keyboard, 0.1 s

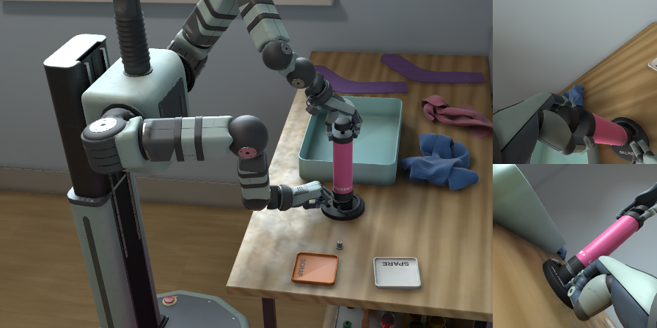R 126 1140 1544, 63 77 13, 76 -64 15, 0, tips 18 37 67, 15 39 104, 5 36 63, -8 34 56. L 165 939 1554, -1 100 1, -98 -1 -21, 44, tips 12 -11 105, 18 -69 105, 3 -67 106, -11 -64 102. Base. Camera 1158, -4 54 84, 100 7 0

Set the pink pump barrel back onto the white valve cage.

L> a1 r1 e11 x15
